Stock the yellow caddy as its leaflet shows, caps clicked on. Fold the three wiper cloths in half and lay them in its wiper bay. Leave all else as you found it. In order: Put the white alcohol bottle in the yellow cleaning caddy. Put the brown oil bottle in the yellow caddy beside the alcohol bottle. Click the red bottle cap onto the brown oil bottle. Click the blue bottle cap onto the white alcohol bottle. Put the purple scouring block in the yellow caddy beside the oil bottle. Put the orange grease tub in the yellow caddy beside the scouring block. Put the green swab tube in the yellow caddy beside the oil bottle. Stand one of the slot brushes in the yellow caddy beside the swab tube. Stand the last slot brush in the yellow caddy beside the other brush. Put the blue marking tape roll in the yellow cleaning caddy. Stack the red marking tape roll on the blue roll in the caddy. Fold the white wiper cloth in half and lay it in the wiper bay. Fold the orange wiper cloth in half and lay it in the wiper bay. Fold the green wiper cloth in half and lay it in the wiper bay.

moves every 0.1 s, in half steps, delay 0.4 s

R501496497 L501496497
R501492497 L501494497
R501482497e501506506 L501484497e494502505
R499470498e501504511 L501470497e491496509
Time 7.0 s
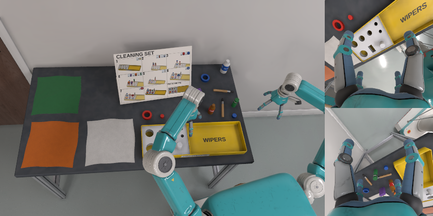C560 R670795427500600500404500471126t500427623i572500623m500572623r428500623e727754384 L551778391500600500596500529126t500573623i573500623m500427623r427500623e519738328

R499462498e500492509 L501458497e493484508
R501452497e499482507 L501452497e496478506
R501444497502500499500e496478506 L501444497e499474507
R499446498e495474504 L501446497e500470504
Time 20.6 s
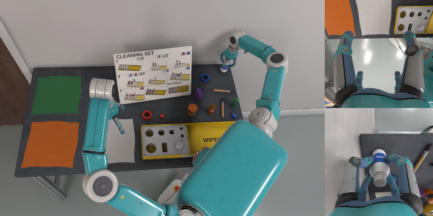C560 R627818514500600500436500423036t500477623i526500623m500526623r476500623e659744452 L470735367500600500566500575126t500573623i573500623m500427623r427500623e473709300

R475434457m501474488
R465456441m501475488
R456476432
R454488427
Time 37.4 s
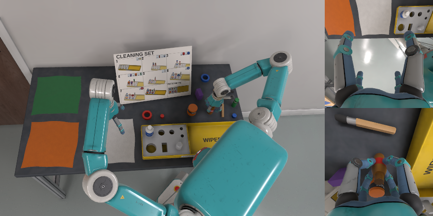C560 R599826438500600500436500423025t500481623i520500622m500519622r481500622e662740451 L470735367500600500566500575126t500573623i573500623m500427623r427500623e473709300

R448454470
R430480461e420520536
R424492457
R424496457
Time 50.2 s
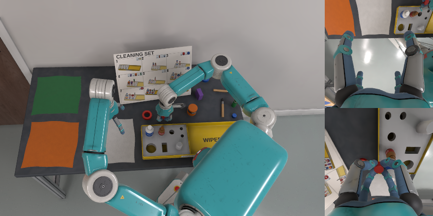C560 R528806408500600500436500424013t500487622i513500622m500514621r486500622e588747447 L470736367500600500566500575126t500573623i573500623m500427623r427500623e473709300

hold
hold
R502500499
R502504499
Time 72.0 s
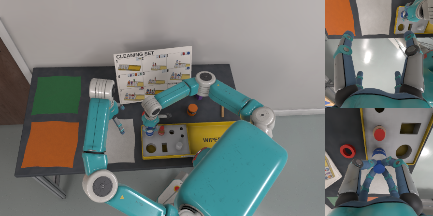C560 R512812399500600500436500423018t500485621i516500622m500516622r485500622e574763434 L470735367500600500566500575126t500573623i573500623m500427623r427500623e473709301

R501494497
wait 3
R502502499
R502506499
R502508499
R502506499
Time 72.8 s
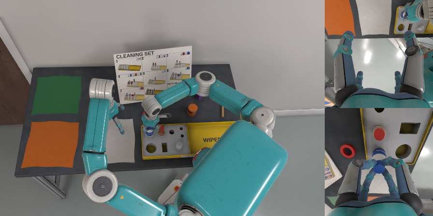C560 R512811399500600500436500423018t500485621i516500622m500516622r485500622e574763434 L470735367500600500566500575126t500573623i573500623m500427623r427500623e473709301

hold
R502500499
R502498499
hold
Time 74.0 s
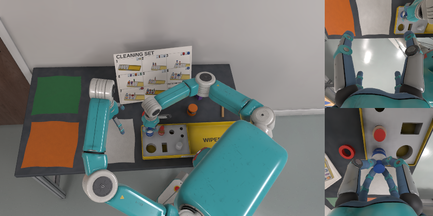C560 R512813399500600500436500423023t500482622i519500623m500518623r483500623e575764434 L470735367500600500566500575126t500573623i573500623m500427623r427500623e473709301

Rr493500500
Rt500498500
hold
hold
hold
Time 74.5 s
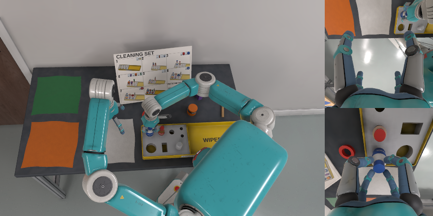C560 R512813399500600500436500423037t500474623i525500623m500525623r475500623e575764434 L470735367500600500566500575126t500573623i573500623m500427623r427500623e473709301

R501480497
R504460500t500499500i501500500r499500500
R518448514500498500500
R535448527t500498500i502500500m500502500r498500500
R551466542500496500500
R562488550500494500500t500498500i502500500m500502500r498500500
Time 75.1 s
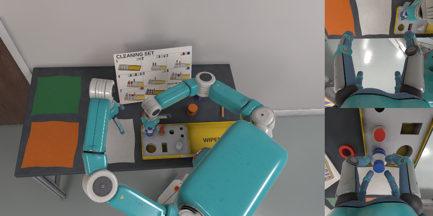C560 R512812399500600500436500423042t500473623i527500623m500528623r473500623e574764434 L470736367500600500566500575126t500573623i573500623m500427623r427500623e473709301

R566500555500492500500e571498550
R566500555499492498500t500498500i502500500m500502500r498500500
R565500553499494498500
R565500553500494500500t500498500i503500500m500503500r497500500
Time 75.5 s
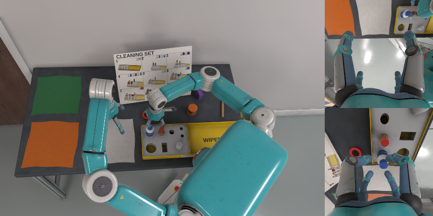C560 R518803405500600500437500422045t500471623i529500623m500529623r471500623e580760440 L470735367500600500566500575126t500573623i573500623m500427623r427500623e473709301

R566502555500492500500
R566502555500492500500t500498500i502500500m500503500r497500500
R565500553500494500500
R565500553500494500500t500498500i502500500
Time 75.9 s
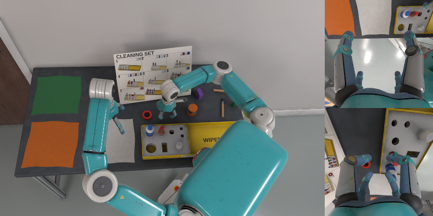C560 R533803417500600500441500419049t500469623i531500623m500531623r469500623e596759450 L470735367500600500566500575126t500573623i573500623m500427623r427500623e473709301

R565502555499494498500
R563504556499494498500
R561506557500494500500
R560508560
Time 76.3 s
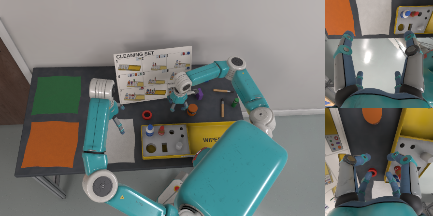C560 R547804429499600500446500416054t500467623i533500623m500534623r466500623e614759456 L470735367500600500566500575126t500573623i573500623m500427623r427500623e473709301

R560508560500496500500
R558508561500496500500
R558508561500496500500
R557512559500496500500
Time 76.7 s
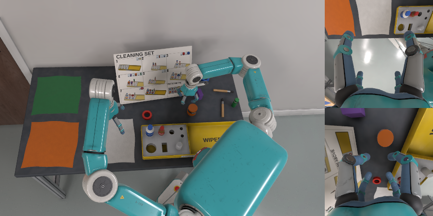C560 R561805442500600500450500413056t500465623i535500623m500534623r466500623e631756458 L470735367500600500566500575126t500573623i573500623m500427623r427500623e473709301

R552526553500496500500
R543538544
R526542525
R508540507
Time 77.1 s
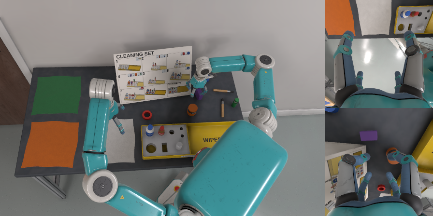C560 R574808455500600500453500412056t500465623i535500623m500534623r466500623e646752456 L470735367500600500566500575126t500573623i573500623m500427623r427500623e473709301

R501524497
hold
hold
hold
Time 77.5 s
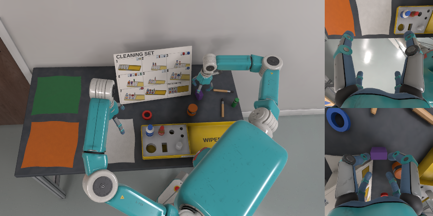C560 R583815465500600500455500411056t500465623i535500623m500534623r466500623e654752454 L470735367500600500566500575126t500573623i573500623m500427623r427500623e473709301

R500504500
R500512500
R501524497
R503530496
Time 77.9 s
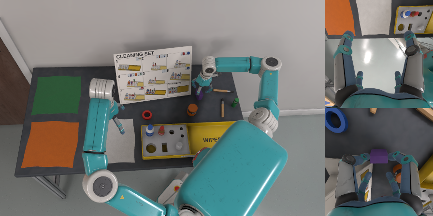C560 R584819464500600500455500411056t500465623i535500623m500534623r466500623e654754454 L470735367500600500566500575126t500573623i573500623m500427623r427500623e473709301

R504532498
R502532499
R502526499e494508501
R502516499
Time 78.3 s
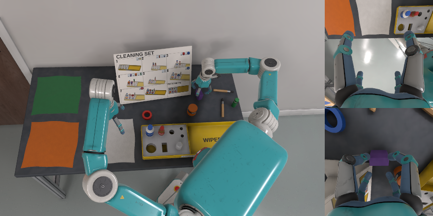C560 R583823464500600500455500411056t500465623i535500623m500534623r466500623e653755454 L470735367500600500566500575126t500573623i573500623m500427623r427500623e473709301

R500506500
hold
hold
hold
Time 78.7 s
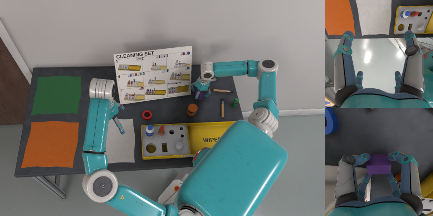C560 R584830464500600500455500411056t500465623i535500623m500534623r466500623e653758454 L470736367500600500566500575126t500573623i573500623m500427623r427500623e473709301

Rt500504500i495500500m500495500r505500500
hold
Rt500504500
Rt500504500i496500500m500496500r504500500
Rt500504500i496500500m500496500r504500500
Rt500504500i496500500m500496500r504500500
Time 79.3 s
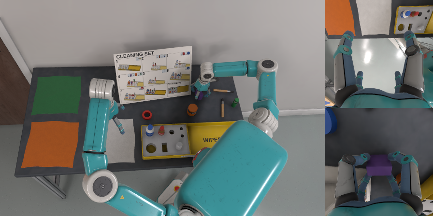C560 R584830464500600500455500411054t500466623i534500623m500534623r466500623e652759454 L470735367500600500566500575126t500573623i573500623m500427623r427500623e473709301

Rt500504500i495500500m500496500r504500500
Rt500504500m500496500r504500500
R501498497t500499500i500500501m500496500r505500500
Rt500503499i495500499m500496499r504500499
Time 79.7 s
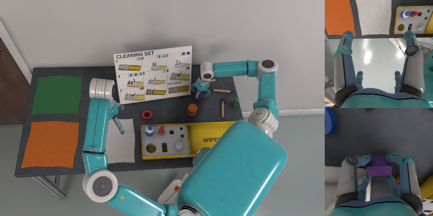C560 R584830464500600500455500411043t500472623i529500623m500528623r472500623e652759454 L470735367500600500566500575126t500573623i573500623m500427623r427500623e473709301

Rt500509497i487500495m500489496r511500496
Rt500514494i480500491m500483492r517500492
Rt500510496i486500494m500488495r512500495
Rt500508497
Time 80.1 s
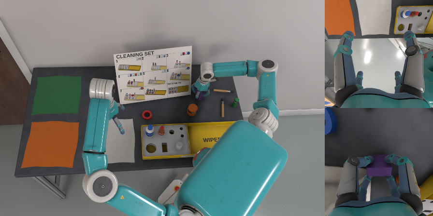C560 R584830464500600500455500411038t500474623i527500624m500525623r475500623e652759454 L470735367500600500566500575126t500573623i573500623m500427623r427500623e473709301

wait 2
R502478499
R504456498
R505432497
R505416496t500509497m500488495r512500495
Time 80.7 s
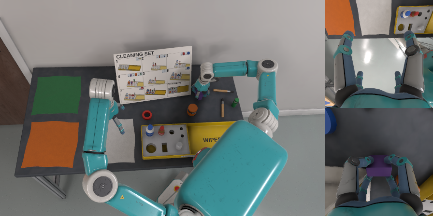C560 R584831464500600500455500411034t500476623i524500623m500523622r477500623e652759454 L470735367500600500566500575126t500573623i573500623m500427623r427500623e473709301

R504412489t500511496i485499494m500486494r514499494
R500418478t500512495i483499493m500484493r516499493
R489442454500504500500i482499492m500483492r517499492
R476468432500510500500i482499492r517499492
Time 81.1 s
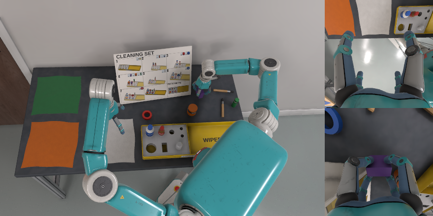C560 R584822464500600500455500411034t500476623i524500623m500523622r477500623e654755454 L470735367500600500566500575126t500573623i573500623m500427623r427500623e473709301

R469484422500512500500t500512495i482499492
R470490419500512500500
R469494417500510500500
R469494417500510500500
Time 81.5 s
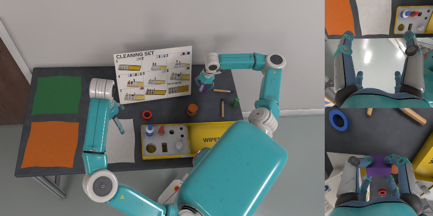C560 R583806459500600500453500412034t500476623i524500623m500523622r477500622e655747454 L470735367500600500566500575126t500573623i573500623m500427623r427500623e473709301

R470492419500512500500
R470492419499512498500
R470494419499510498500
R468494420500510500500
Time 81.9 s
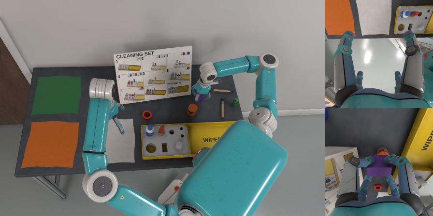C560 R576804441500600500446500416033t500476623i524500623m500523622r477500622e646751456 L470735367500600500566500575126t500573623i573500623m500427623r427500623e473709301

R463494423500508500500
R455496426500506500500
R448498430
R444498434i482499492m501484493r517499493
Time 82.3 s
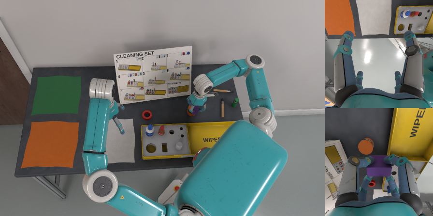C560 R569803423500600500439500421033t500476623i524500623m500523622r477500622e631756458 L470735367500600500566500575126t500573623i573500623m500427623r427500623e473709301

R442498435i482499492m501484493r516499493e409488473
R443500437501500502500i482499492m501484493r516499493e414474468
R443498437i482499492m501484493r517499493e416484460
R442500435i482499492m501484493r517499493
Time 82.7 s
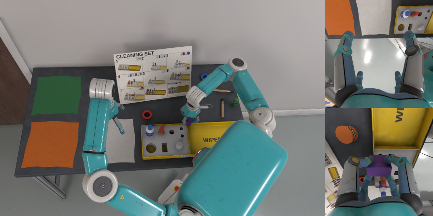C560 R559803407501600500435500424033t500476623i524500623m500523622r477500622e611761455 L470735367500600500566500575126t500573623i573500623m500427623r427500623e473709301

R442504435i482499492m501484493r517499493
R446510439i482498492m501484493r517498493
R460534455i482498492m501484493r517498493
R478558473i482498491m501484493r517498492
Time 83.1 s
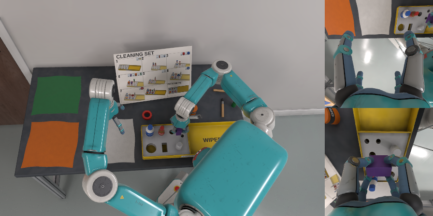C560 R545804393500600500435500424033t500476623i524500623m500523622r477500622e591758447 L470735367500600500566500575126t500573623i573500623m500427623r427500623e473709301

R492558488i482498491m501484493r517498492
R498544496i482498492m501484493r517498492
R502522499i482498492m501484493r517498492
Ri482498492m501484493r517498492
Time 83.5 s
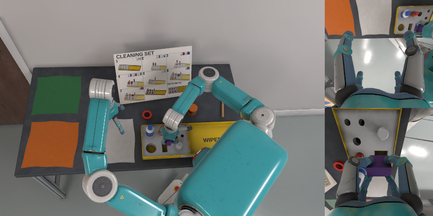C560 R534808380500600500435500424033t500476623i524500623m500523622r477500622e577761437 L470736367500600500566500575126t500573623i573500623m500427623r427500623e473709301

R502498499t500513494i482498492m501484493r517498492
Ri482498492m501484493r517498492
Ri482498492m501484493r517498492
Ri482498492m501484493r517498492
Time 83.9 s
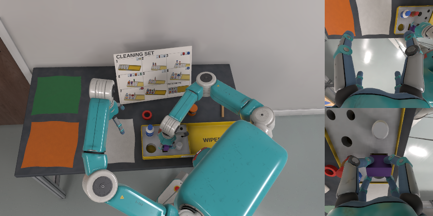C560 R532818379500600500435500424033t500476623i524500622m500523622r477500622e577767435 L470736367500600500566500575126t500573623i573500623m500427623r427500623e473709301

R502498499i482498492m501484493r517498492
R501502497i482498492m501484493r517498492
R499506498i482498492m501484493r517498492
R499510498i482498492m502484493r517498492
R501514497i482498492m502484493r517498492
R501514497i482498492m502484493r517498492
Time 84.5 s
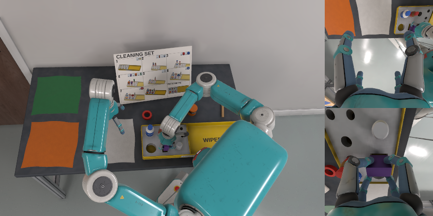C560 R532819379500600500435500424033t500476622i524500622m500523622r477500622e577767435 L470735367500600500566500575126t500573623i573500623m500427623r427500623e473709301

R500514500i482498492m502484493r517498492
R502516499t500512495i482498492m502484493r517498492
R502522499i482498493m502483493r517498492
R504528498
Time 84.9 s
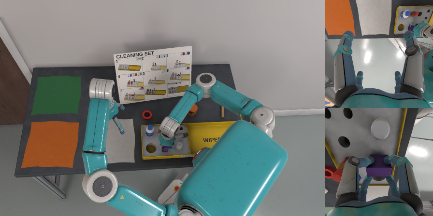C560 R532822379500600500435500424033t500476622i524500622m500523622r477500622e577768435 L470736367500600500566500575126t500573623i573500623m500427623r427500623e473709301

R506532499
R506532499
R509532500
hold
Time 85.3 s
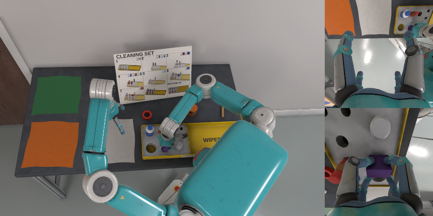C560 R531823379499600500435499424033t500477621i524500622m500524622r477500622e577769434 L470735367500600500566500575126t500573623i573500623m500427623r427500623e473709301

hold
R511524499
R511518499
R511512499
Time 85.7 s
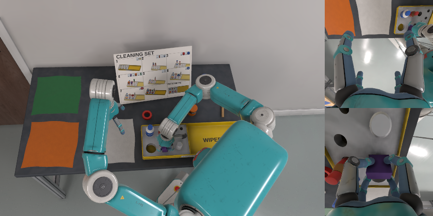C560 R531824379499600500436500424033t500478621i524500622m500525622r475500623e577770434 L470735367500600500566500575126t500573623i573500623m500427623r427500623e473709301

R511506499
R509502500
R509498500
hold
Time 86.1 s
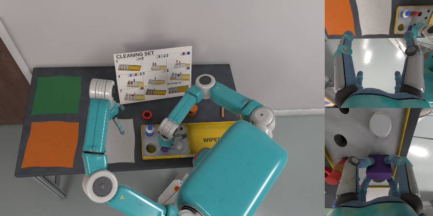C560 R531824379500600500435500424033t500478621i524500622m500525622r476500622e577770434 L470736367500600500566500575126t500573623i573500623m500427623r427500623e473709301

R504500500
hold
hold
R504498500
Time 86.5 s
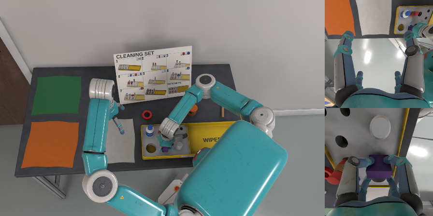C560 R532823379500600500435500424033t500477622i524500623m500524622r476500622e577769434 L470735367500600500566500575126t500573623i573500623m500427623r427500623e473709301

R504496500
R504494498500500504500
R504492498500500509500
R504494500499500512500i481499491r517499493
R504494500499500512500
R504496498497500512500
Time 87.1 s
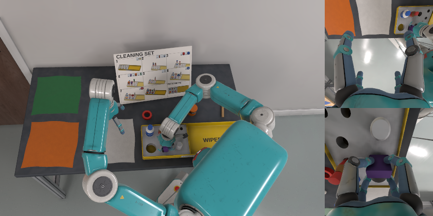C560 R532823379499600500435500424033t500477622i524500623m500524622r476500622e577769435 L470735367500600500566500575126t500573623i573500623m500427623r427500623e473709301

R504496498497500512500
R503496501500500509500
R502496499499500507500
R502498499500500504500
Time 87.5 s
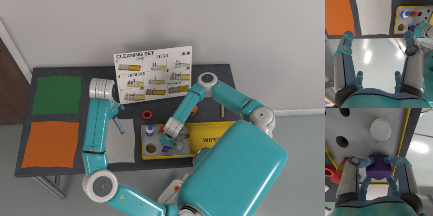C560 R532822379491600499436494424033t500477622i524500623m500524622r476500622e580769437 L470735367500600500566500575126t500573623i573500623m500427623r427500623e473709301

Ri481499491m500483493r517499493
R502496499i481499491r517499493
Ri481499491r517499493
Ri481498491r517498493
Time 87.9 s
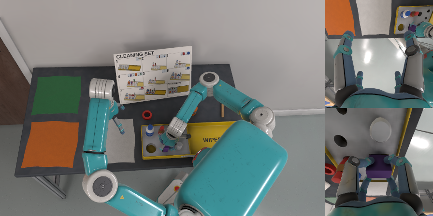C560 R532822379484599498436488424033t500477622i524500623m500524622r476500622e582770438 L470735367500600500566500575126t500573623i573500623m500427623r427500623e473709301

Ri481498490r517498493
R499498498i481498490r517498493
Ri481498490r517498493
Ri481498491r517498493
Ri481498491m501483493r517498493
Rt500512495i481498490m501483493r517498493
Ri481498490m501483493r517498493
